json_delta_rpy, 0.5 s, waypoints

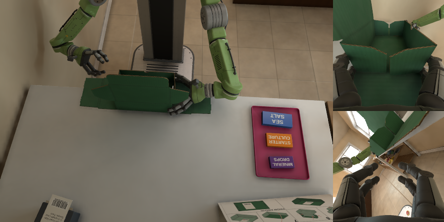R 411 -232 840, 42 91 -5, 55 -30 -78, 45, tips 18 -31 147, 18 30 147, -18 31 146, -18 -30 147. L 555 105 885, 3 -96 -28, -100 -3 -1, 126, tips 18 81 139, 18 -86 139, -18 -84 140, -18 82 141. Base. Camera 1130 147 1932, -43 -5 -90, -9 100 -1

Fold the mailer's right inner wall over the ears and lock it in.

{"right": {"position": {"x": 33.6, "y": -29.0, "z": -26.8}, "rotation": {"roll": 13.3, "pitch": 19.6, "yaw": -12.8}, "thumb": {"thumb_x": 0.0, "thumb_y": -0.2, "thumb_z": 0.0}, "index": {"index_x": 0.0, "index_y": -0.1, "index_z": 0.2}, "middle": {"middle_x": 0.0, "middle_y": 0.3, "middle_z": 0.1}, "ring": {"ring_x": 0.0, "ring_y": -0.3, "ring_z": 0.2}}, "left": {"position": {"x": 0.3, "y": -0.1, "z": -0.4}, "rotation": {"roll": 0.1, "pitch": 0.3, "yaw": -0.1}, "thumb": {"thumb_x": 0.2, "thumb_y": -11.6, "thumb_z": 3.8}, "index": {"index_x": 0.0, "index_y": 22.9, "index_z": 9.2}, "middle": {"middle_x": 0.0, "middle_y": 38.1, "middle_z": 9.9}, "ring": {"ring_x": 0.0, "ring_y": -43.0, "ring_z": 10.0}}, "base": {"forward": 0.1, "left": 0.0, "turn_left": 0.0}}
